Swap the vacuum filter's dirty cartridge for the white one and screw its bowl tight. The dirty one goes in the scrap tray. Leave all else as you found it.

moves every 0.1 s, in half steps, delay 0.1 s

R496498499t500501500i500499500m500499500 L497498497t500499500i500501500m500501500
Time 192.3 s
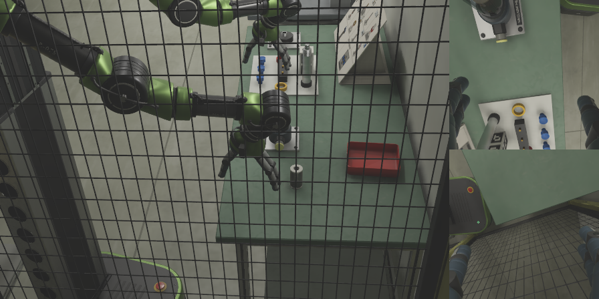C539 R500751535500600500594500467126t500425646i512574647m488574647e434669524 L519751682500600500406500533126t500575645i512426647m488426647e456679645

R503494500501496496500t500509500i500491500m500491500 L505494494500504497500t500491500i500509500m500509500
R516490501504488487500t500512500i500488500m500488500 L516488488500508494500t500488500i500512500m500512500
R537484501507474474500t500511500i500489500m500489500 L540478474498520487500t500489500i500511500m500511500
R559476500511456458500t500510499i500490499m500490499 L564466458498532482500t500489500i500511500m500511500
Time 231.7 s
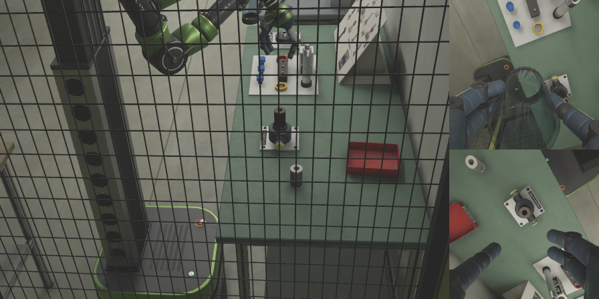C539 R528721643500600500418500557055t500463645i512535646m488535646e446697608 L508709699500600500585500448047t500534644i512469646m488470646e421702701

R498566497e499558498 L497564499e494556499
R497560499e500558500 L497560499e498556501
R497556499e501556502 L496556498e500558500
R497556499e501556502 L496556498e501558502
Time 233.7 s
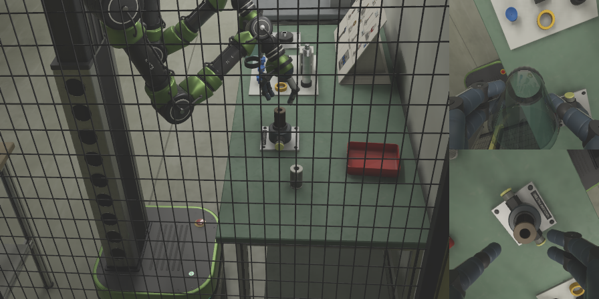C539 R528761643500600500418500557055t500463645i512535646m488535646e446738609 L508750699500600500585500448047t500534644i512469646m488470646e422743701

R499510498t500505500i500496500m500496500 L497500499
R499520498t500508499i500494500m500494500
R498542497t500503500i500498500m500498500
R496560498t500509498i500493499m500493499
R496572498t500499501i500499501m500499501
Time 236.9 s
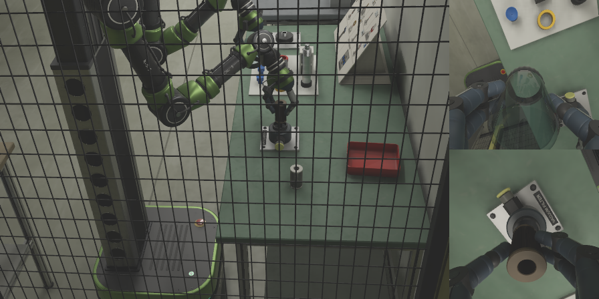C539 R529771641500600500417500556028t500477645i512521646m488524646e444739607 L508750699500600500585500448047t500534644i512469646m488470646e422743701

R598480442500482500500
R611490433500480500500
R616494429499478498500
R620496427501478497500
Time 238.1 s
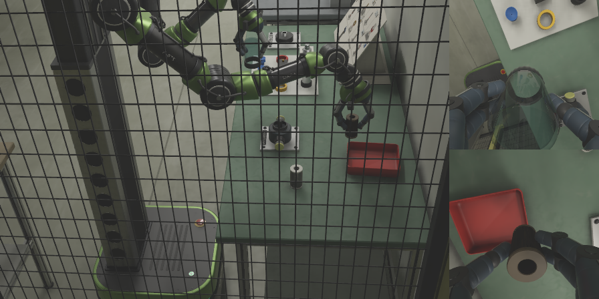C539 R583769611499600500403499524028t500477645i512521646m488524646e479722602 L508750699500600500585500448047t500534644i512469646m488470646e422743701

R553564467501490497500
R525566483
R508554494
R501532497
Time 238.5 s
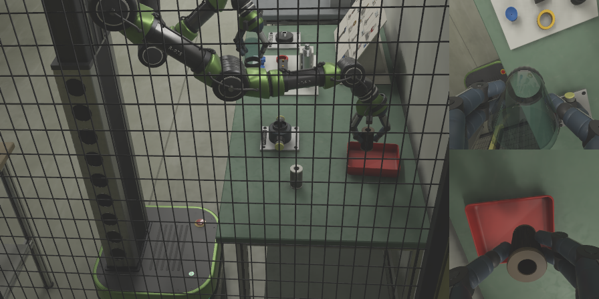C539 R592778605499600500402499519028t500477645i512521646m488524646e489714599 L508750699500600500585500448047t500534644i512469646m488470646e421743701

R497516499
hold
hold
hold
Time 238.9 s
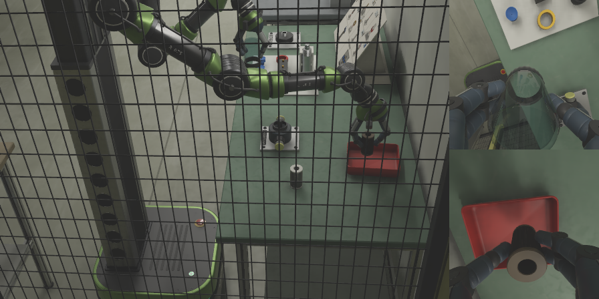C539 R592781605500600500402500519028t500477645i512521646m488524646e490713599 L508750699500600500585500448047t500534644i512469646m488470646e421743701

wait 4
R498498501
hold
hold
hold
R497502499
R497510499
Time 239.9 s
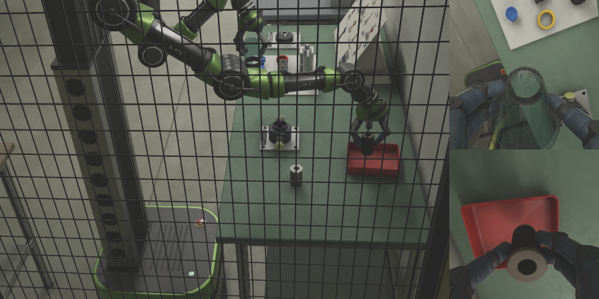C539 R593781605500600500402500519028t500477645i512521646m488524646e490713599 L508750699500600500585500448047t500534644i512469646m488470646e421743701

R497522499
R497534499
R497542499
R497546499
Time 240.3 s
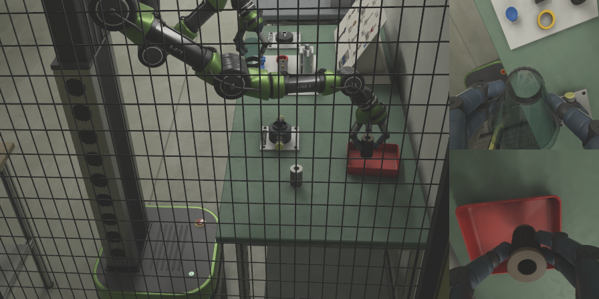C539 R592785605500600500402500519028t500477645i512521646m488524646e490713599 L508750699500600500585500448047t500534644i512469646m488470646e421743701

R497538499t500513497m500486496
R497528499
R497518499
R497510499
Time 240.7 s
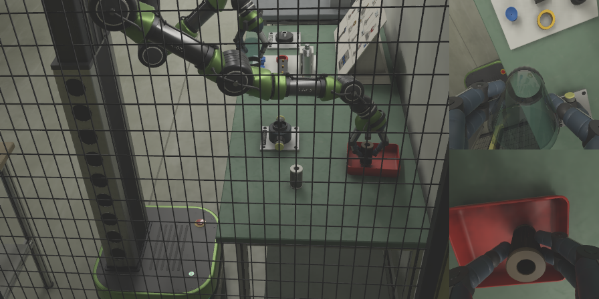C539 R592791605500600500402500519029t500476645i512521646m488523646e492710600 L508750699500600500585500448047t500534644i512469646m488470646e421743701

hold
hold
hold
hold
R497498499500498500500t500507498i500495499m500493498
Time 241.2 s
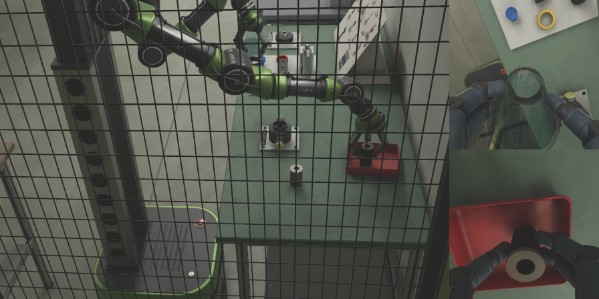C539 R593792605500600500402500519029t500476645i512521646m488523646e493709600 L508750699500600500585500448047t500534644i512469646m488470646e421743701

Rt500501500i500499500m500499500
Rt500498500i500501500m500502500
R496498498500498500500t500497500i500503500m500503500
Rt500497500i500504500m500504500
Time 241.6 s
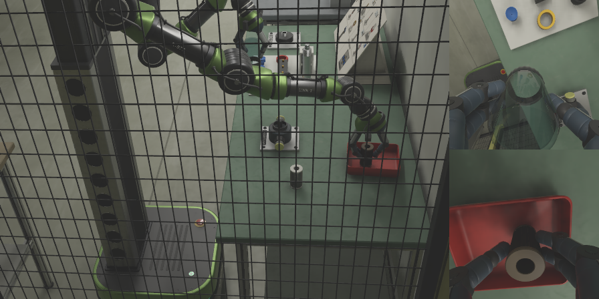C539 R593792605500600500402500518032t500474646i512522647m488525647e493709600 L508750699500600500585500448047t500534644i512469646m488470646e421743701

Rt500492500i500510500m500508500
R497490499t500490500i500512500m500509500
R497478499
R497458499
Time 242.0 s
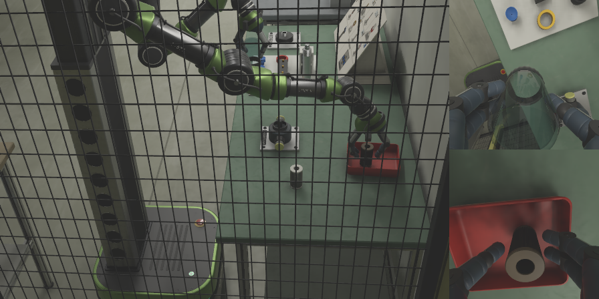C539 R592792605500600499401500517049t500466646i512532647m488533647e493709600 L508750699500600500585500448047t500534644i512469646m488470646e421743701

R496442501m500502500
R488428496500504500500
R473424492500506500500
R441440480500514500500
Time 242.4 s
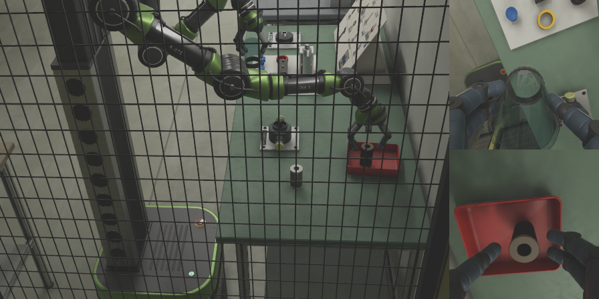C539 R592783605500600500402500518055t500463646i512535647m488535647e490713599 L508750699500600500585500448047t500534644i512469646m488470646e421743701

R406464467500520500500
R380482457501524502500
R368492453501526502500
R364494451501526502500
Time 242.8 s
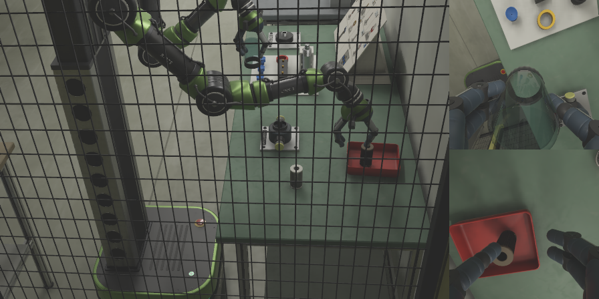C539 R578777600501600500404501528055t500463646i512536647m488535647e477725597 L508750699500600500585500448047t500534644i512469646m488470646e421743701

R364496451501526502500
R364496451499528503500
R364498451498528501500
R368498453498526501500
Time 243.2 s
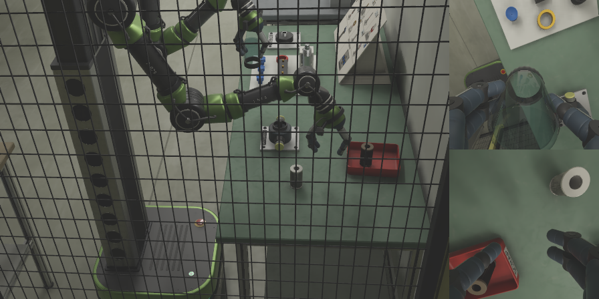C539 R557776592500600500409500542055t500463646i512536647m488535647e458735594 L508750699500600500585500448047t500534644i512469646m488470646e422743701

R377498457498524501500
R402498465501520502500
R427498474499514503500
R458498484
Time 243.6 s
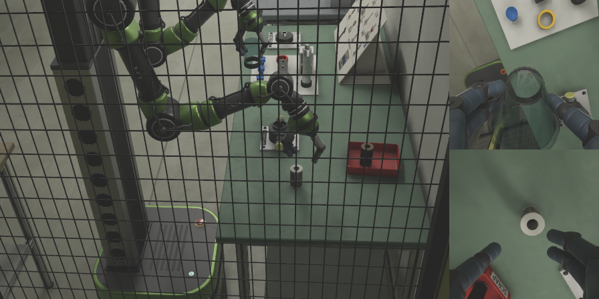C539 R539776586501600500415501553055t500463646i512536647m488535647e442741593 L508750699500600500585500448047t500534644i512469646m488470646e422743701

R478498493499504503500
Lt500466489i500529490m500528490
hold
hold
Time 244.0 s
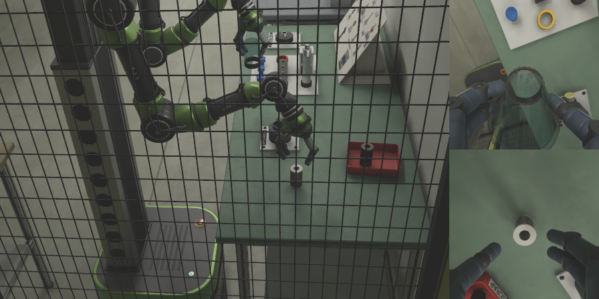C539 R536776584499600500416500555055t500463646i512536647m488535647e438742592 L508750699500600500585500448047t500534644i512469646m488470646e422743701

R498508501t500504500i500496500m500496500
R498522501t500503500i500498500m500498500
R498542501t500508498i500494499m500494499
R500560500t500502500i500499500m500499500
R500574500t500507499i500494499m500494499
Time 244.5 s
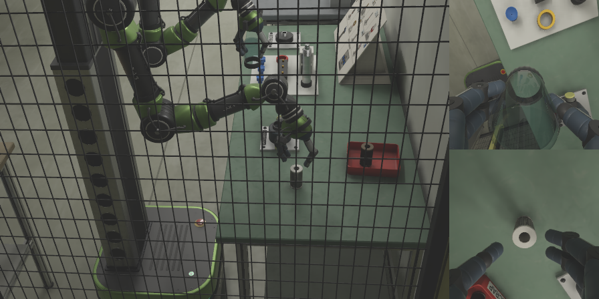C539 R536778585499600500416499555049t500467645i512533646m488533646e437742592 L508750699500600500585500448047t500534644i512469646m488470646e422743701

R500578500t500499501i500500501m500500501
R498566501501500497500
R498548501
R497528499
